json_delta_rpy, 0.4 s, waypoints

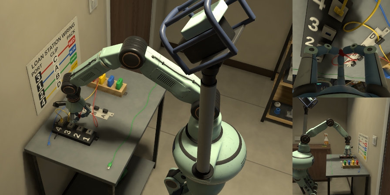R 551 80 57, -1 -14 -99, -1 -99 14, 14, tips 0 -15 131, 13 6 133, -15 7 132. Base. Camera -129 1140 1435, 22 -67 -70, -93 -36 5

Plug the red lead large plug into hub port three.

{"arm": {"position": {"x": 6.7, "y": 2.6, "z": -2.2}, "grip": 0.00, "thumb": {"thumb_x": 0.0, "thumb_y": -0.3, "thumb_z": -0.4}, "index": {"index_x": -4.0, "index_y": -0.9, "index_z": -1.7}, "middle": {"middle_x": 4.0, "middle_y": -0.7, "middle_z": -1.6}}}
